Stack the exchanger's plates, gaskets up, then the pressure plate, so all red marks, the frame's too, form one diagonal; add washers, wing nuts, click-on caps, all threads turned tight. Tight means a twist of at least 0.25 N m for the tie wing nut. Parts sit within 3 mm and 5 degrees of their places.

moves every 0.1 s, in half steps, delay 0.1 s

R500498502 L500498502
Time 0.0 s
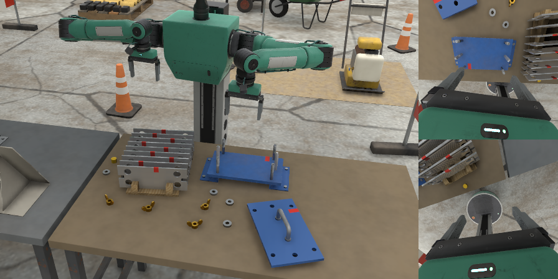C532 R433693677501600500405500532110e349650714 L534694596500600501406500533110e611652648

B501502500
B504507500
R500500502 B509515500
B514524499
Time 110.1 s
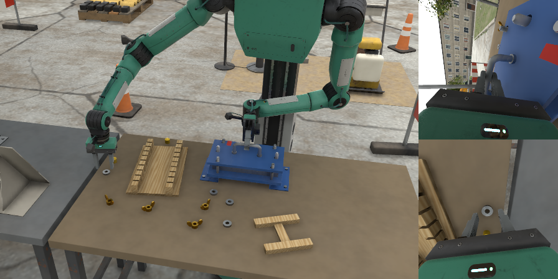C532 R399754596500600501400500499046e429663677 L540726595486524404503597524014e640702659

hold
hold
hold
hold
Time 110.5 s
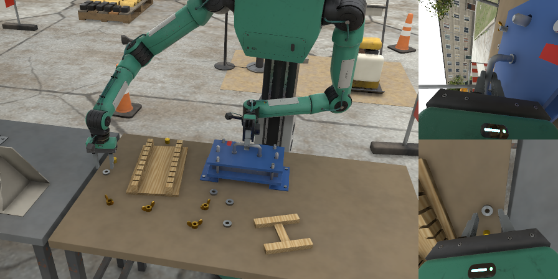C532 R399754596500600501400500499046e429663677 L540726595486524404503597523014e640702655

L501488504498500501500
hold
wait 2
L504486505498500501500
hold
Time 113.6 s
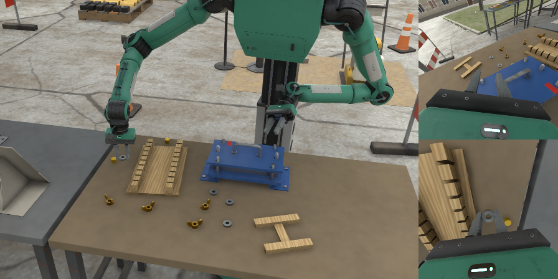C532 R421745600499600500400499499027e427659686 L564708592451537421426530560036e679690650

R620470522 L601466436520530546500e649366424
R620470524 L604472435517540524500e633346419
R620470524 L603478435514548504500e612334409
R595476518 L572486452511542490500e572362401
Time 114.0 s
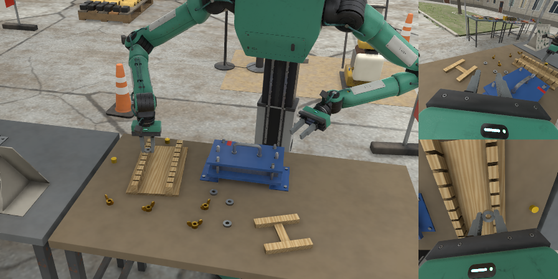C532 R446738605499600500400499499027e427658692 L585702578425532441439502579036e710664633

R560486513 L539496472506530481500e534404402
R537492509 L518502485501522478500
R533492510 L515504488501520478500
R537490509 L518502490503518478500e502434425
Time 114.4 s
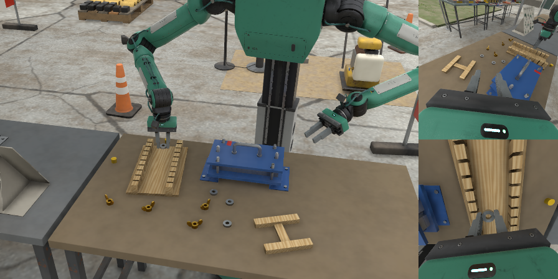C532 R458736607499600500400499499027e429660693 L593702572419544461458504591036e720640613

R539490510 L521502488503518478500e499438437
R539490510 L521502488503518478500
R532492508 L516504490501516478500
R528492507 L509506495503512478500
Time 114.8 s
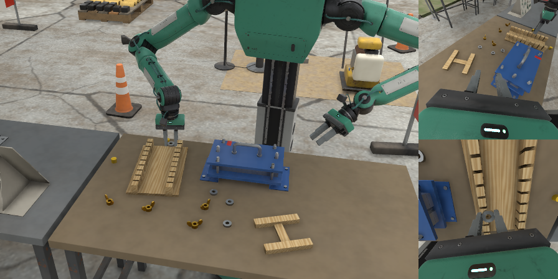C532 R466734608499600500400499499027e430663693 L597703569423557472471508595036e720627599

R526492508 L504506499503510478500
R528492507 L502506499503510478500
R528494507 L504506501503512478500
R528494507 L504506501503512478500
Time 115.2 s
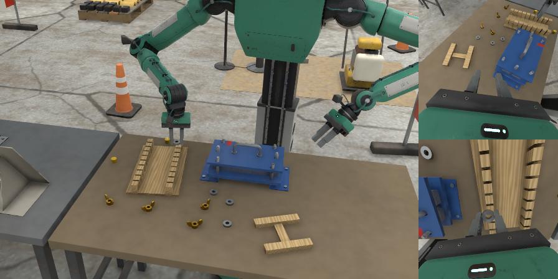C532 R472733610499600500400499499027e432665692 L598704568431569479481510598036e718624592

R528492507 L504506499503512478500
R527492505 L504506499503512478500
R532492508 L502508499504514473500
R557486512 L498520501505518454500
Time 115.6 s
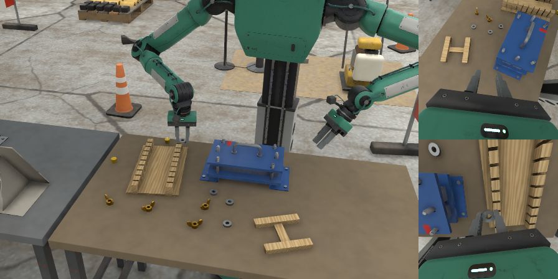C532 R477731610499600500400499499027e433667692 L599706568441580487491510599036e716625588

R582482518 L496530499509522434500
R602480520499500498500 L494534500509522427500
R613478521 L490538501506520432500
R618478525 L490538501503514448500
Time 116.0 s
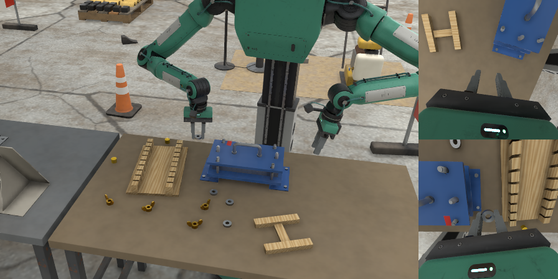C532 R495728614499600500400499499027e439674689 L598712568481598499511503599036e703638575

R615482526 L495532504502506470500
R594488521500502500500 L499520504
R562496515 L501508504499500496500
R532500508 L501502502
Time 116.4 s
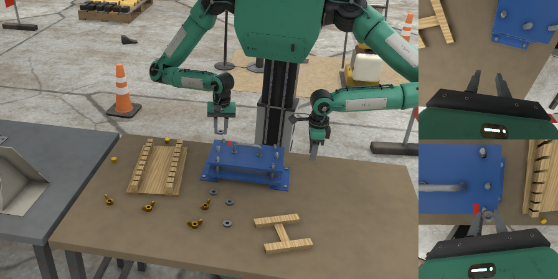C532 R517725618499600500400499500027e453687684 L597718568500600501516499599036e689648566

hold
hold
hold
hold
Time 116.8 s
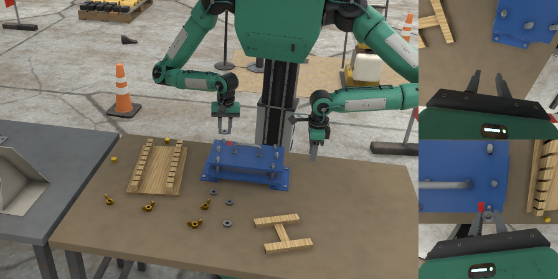C532 R519725618499600500400499500027e456689683 L596718568500600501516499599036e689649566

hold
hold
R497502503
hold
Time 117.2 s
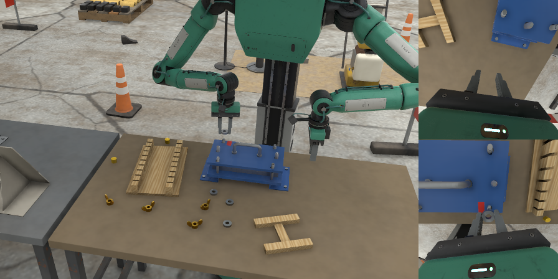C532 R519725618499600500400499500027e456689683 L597718568500600501516499599036e689649566

hold
hold
R501508504
R501518504
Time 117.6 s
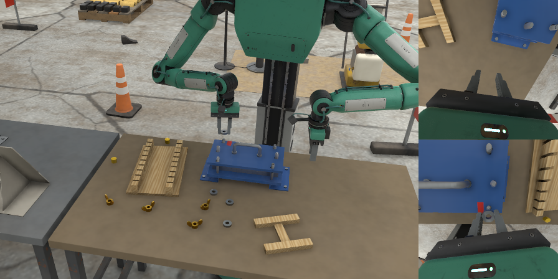C532 R519726619499600500400499500027e455688684 L597718568500600501516499599036e689649566

R501528502500498500500
R501534502
R499530503
R499520503
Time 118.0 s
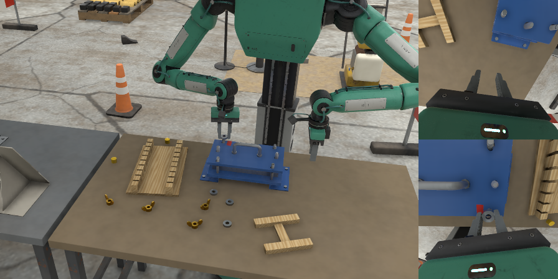C532 R519732619499600500400499499027e456688685 L597718568500600501516499599036e689649566

R501508502500500500500
R501502502
hold
hold
R501506502
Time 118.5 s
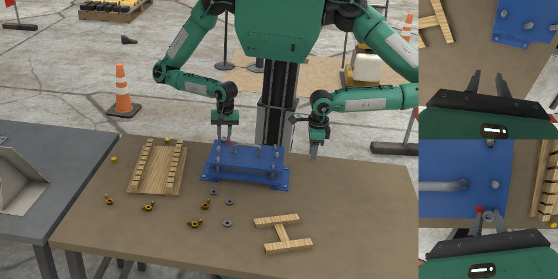C532 R519734619499600500400499499027e456688686 L597718568500600501516499599036e689649566

R501512502
R501514502
R501510502500500500515
R501506502
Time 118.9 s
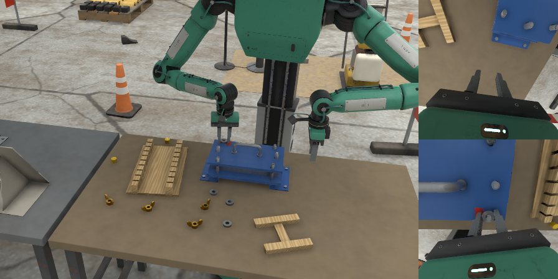C532 R519737619499600500400499499028e456689686 L597718568500600501516499599036e689649566

hold
hold
R499498503
R499494503
R498488501
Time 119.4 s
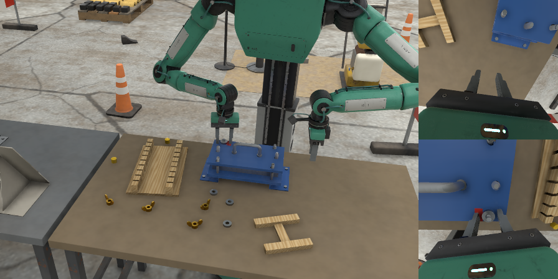C532 R519737619499600500400499499042e456689686 L597718568500600501516499599036e689649566

R490466495e487492486
R474444486
R442436467
R415442451
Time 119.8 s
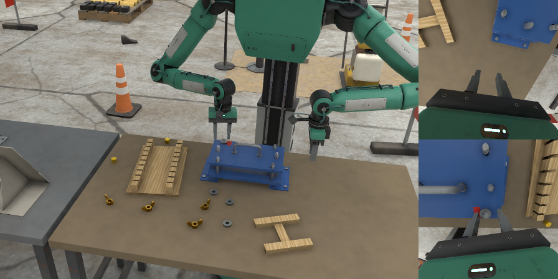C532 R515729616499600500400499499042e454687684 L597718568500600501516499599036e689649566

R405454446
R411466450
R435484463
R463500479
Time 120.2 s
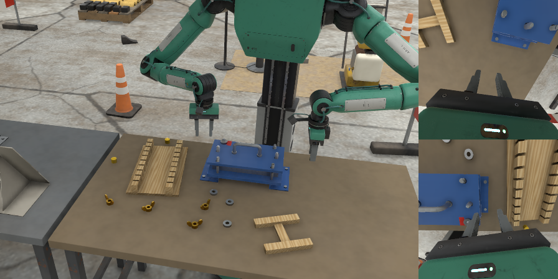C532 R496720605499600500400499499042e444680680 L596718568500600501516499599036e689649566

R487504494
R496500501
hold
R501500502
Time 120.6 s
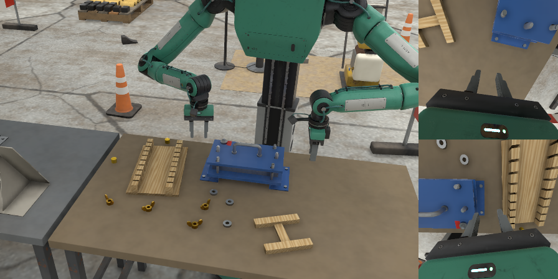C532 R493721603499600500400499499042e442678679 L597718568500600501516499599036e689649566

hold
hold
B501495495
B503484483
B506470470
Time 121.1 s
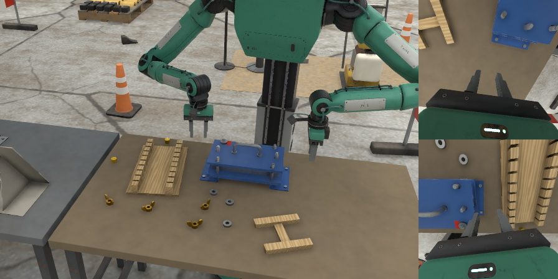C532 R491721605498600501400498501042e439678682 L593719567500600501518499598036e684648564

B507464464
B506468470
B503483483
hold
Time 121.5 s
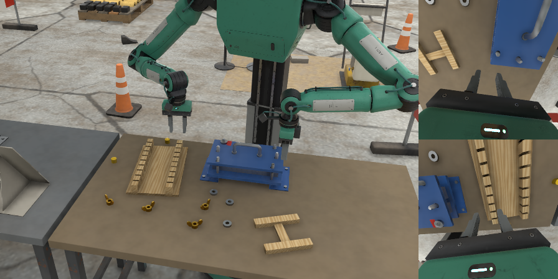C532 R469722615500600500400500509042e428678696 L568718569501600500526499597036e662649557

hold
L520502495
hold
hold
